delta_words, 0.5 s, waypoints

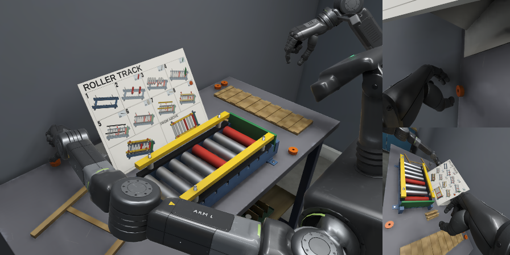R 345 411 997, -17 98 -2, -98 -17 -10, 13, tips 15 27 125, 15 66 125, 7 43 74, -10 40 66, -21 39 59. L -410 643 794, -67 73 13, 2 19 -98, 40, tips 15 -19 124, 24 -74 125, 6 -75 125, -10 -40 66, -22 -39 60. Base. Camera 693, 1 56 83, 100 -2 0

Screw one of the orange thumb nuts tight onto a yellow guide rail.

R right 0 open 1t500500500i500499500m500500500l500500500 L down 30 near 4 open 1t500499500i500501500m500501500r500500500l500500500 B500500500
